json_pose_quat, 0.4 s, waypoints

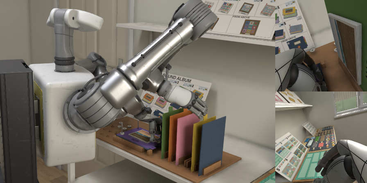R 544 -79 284, 76 8 -65, 15 -99 5, 12, tips 16 36 134, 25 65 135, 6 65 135, -12 66 131. L 527 201 52, 12 -25 -96, -92 -40 -1, 5, tips 17 -36 123, 19 -65 124, 7 -48 69, -11 -46 61. Base. Camera -233 -1168 697, 41 87 -26, 91 -42 3
{"right": {"position": [0.544, -0.079, 0.284], "rotation": [0.008, -0.904, -0.079, -0.420], "gripper": 0.012, "thumb": [0.016, 0.036, 0.134], "index": [0.025, 0.065, 0.135], "middle": [0.006, 0.065, 0.135], "ring": [-0.012, 0.066, 0.131]}, "left": {"position": [0.527, 0.201, 0.052], "rotation": [0.074, 0.828, -0.543, 0.120], "gripper": 0.005, "thumb": [0.017, -0.036, 0.123], "index": [0.019, -0.065, 0.124], "middle": [0.007, -0.048, 0.069], "ring": [-0.011, -0.046, 0.061]}, "base": [0.000, 0.000, 0.000]}

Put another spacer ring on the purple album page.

{"right": {"position": [0.544, -0.078, 0.284], "gripper": 0.013, "ring": [-0.012, 0.065, 0.131]}, "left": {"position": [0.522, 0.297, 0.078], "rotation": [0.077, 0.807, -0.577, 0.104], "gripper": 0.000, "thumb": [0.017, -0.040, 0.121], "index": [0.019, -0.061, 0.122], "middle": [0.007, -0.048, 0.072], "ring": [-0.010, -0.045, 0.065]}}
